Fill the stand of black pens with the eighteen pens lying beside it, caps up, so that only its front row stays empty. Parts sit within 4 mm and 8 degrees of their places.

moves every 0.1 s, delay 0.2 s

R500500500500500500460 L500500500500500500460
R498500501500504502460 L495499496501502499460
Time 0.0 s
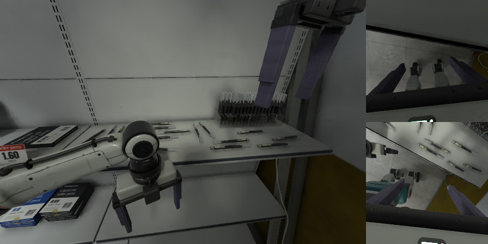C527 R552519316500600500591500542128e602485272 L479602304500600500591500542128e412547271 E475526

R495499503499509505460 L487496490502504497460
R490498507497518511500 L474491482503507495460
R485497511494528518460 L459486473505510493460
R484496515491534522460 L447482470507509494460
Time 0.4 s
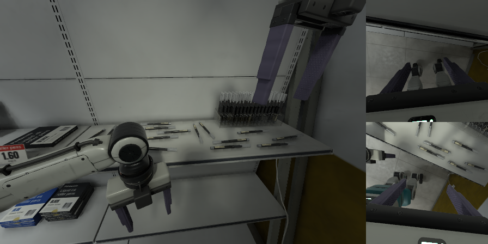C527 R550519317494600499594506533107e603486272 L474601301503600502592496538084e408547269 E475526

R483495517489536523460 L441477472508507497475
R484495519487536524460e515514498 L438472478509503499500
R485494520485535525461e517516497 L436468484509499500500
R485493521483533526500 L436465490509496501500
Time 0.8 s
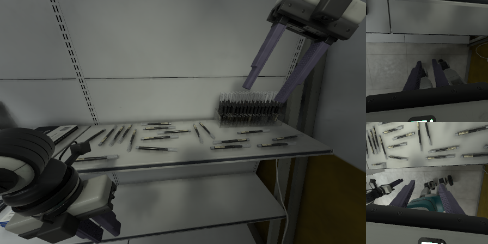C527 R543517324461592496590538479058e607490272 L451592289511598514596485525030e384548248 E475526

R486492522482531526500 L437461495510493501500
R489490523480530527500 L439458497510492501500
R490488524479528529500e521529495 L440455496511493501500
R492487524478526530500e520530494 L443453493513495501500e497490448
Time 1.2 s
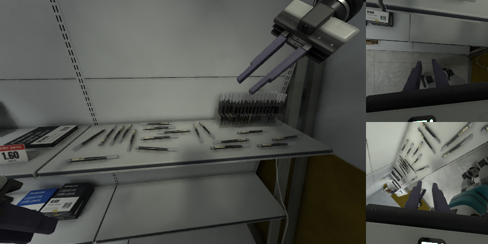C527 R537514333428569503548553430030e615498271 L424576286510595530594481530030e371544219 E475526

R495485523477524530500e519530492 L445452491515497502500
R498484523476522531500e516528491 L450450488517502506500
R500483523475520532500e513525489 L455448485519507511500
R503483523474517533500e510520488 L459445483518509516500
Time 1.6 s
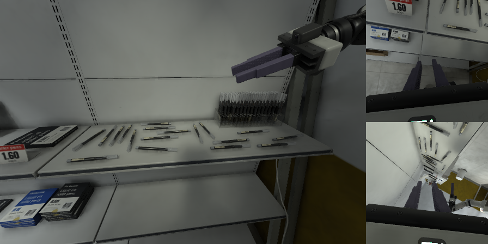C527 R534508344407533517494533406030e624511269 L399555282506587550592476530030e369541196 E475526

R505484522473516533500 L462444481515509518500
R507485522472514533500 L465447481511507516500
R509486520472512533500 L468454480507503511500
R510489520471509533500 L476466483504500506500
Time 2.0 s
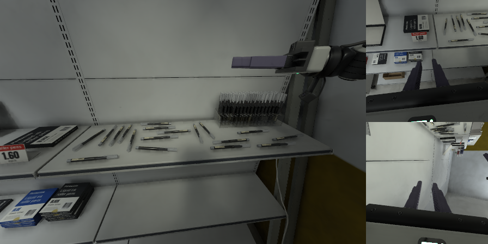C527 R535500354407496536465482408030e629520264 L381531274496572570599493513030e372540180 E475526

R511491518470507533500 L485479488502499502500
R510493517469506532500 L492490494
R509495516468504532500
R507498513471502529500
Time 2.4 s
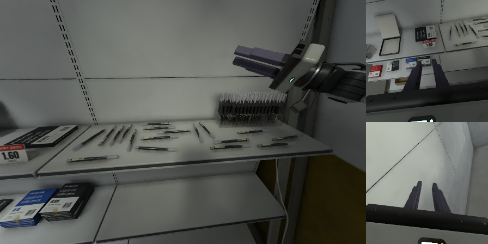C527 R540496362421473555478429433030e631529262 L372518268492567574599499511030e372538181 E475526

R505500509475501525500
R504501508476500523500
R503501508472499525500
R504502507468499528500
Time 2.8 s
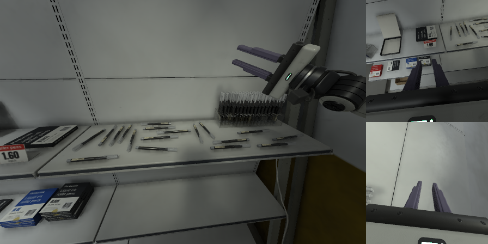C527 R542495367435469570513405470030e632540266 L372518267492567574599500512030e372538181 E475526

R505503506466499529500
R505504504465500528500
R506506502463500526500
R507509499462501524500
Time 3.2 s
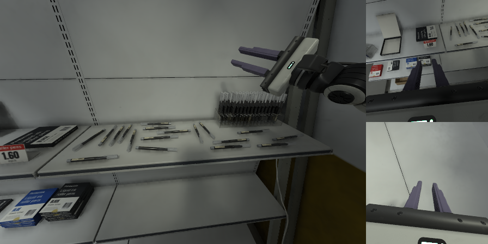C527 R544497370444481581552416516030e631547272 L372518267492567574599500512030e372538182 E475526

R509513494460502521500
R511518487458503516500
R512526479457502509500
R512530472459501501500
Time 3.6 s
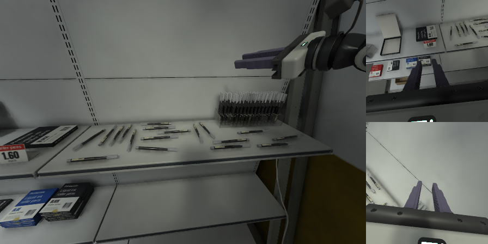C527 R547501368448513584575461553030e629544279 L372518267492567574599500512030e372538181 E475526

R512531469464498495500
R511527472472496492500
R509519481482497492500
R506511489491498495500
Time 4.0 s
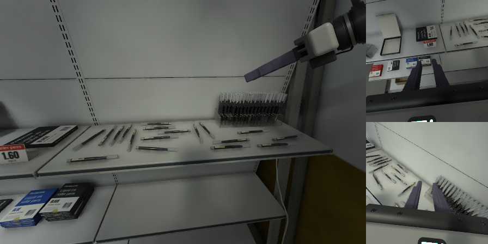C527 R552513356447556564575496565030e624539289 L372518267492567574599500512030e372538181 E475526

R503505496496499497500
hold
hold
hold
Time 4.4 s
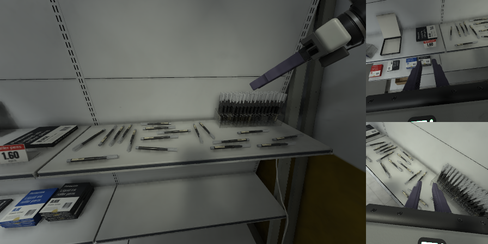C527 R554517351450567555573500568030e621537293 L372518267492567574599500512030e372538181 E475526

B501500498
B503500490
B507500477
L500500502 B511500464
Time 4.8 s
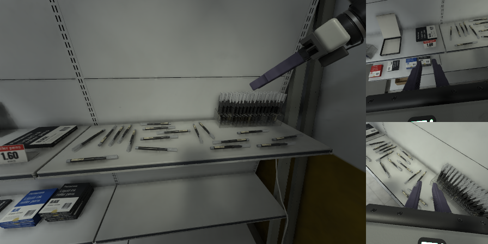C527 R554517352450567555574500568030e621536294 L372518267492567574599500512030e372538181 E475526

R501501501 B514499452
B517499442
L501500501 B520499434
R501500500 B521499429
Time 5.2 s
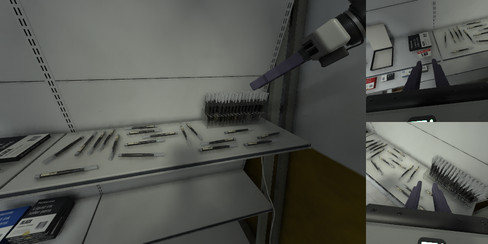C527 R555518351450567555574500568030e620537295 L372518268492567574599499512030e373538178 E475526

B522498426
B522498426
B521499429
B520499434
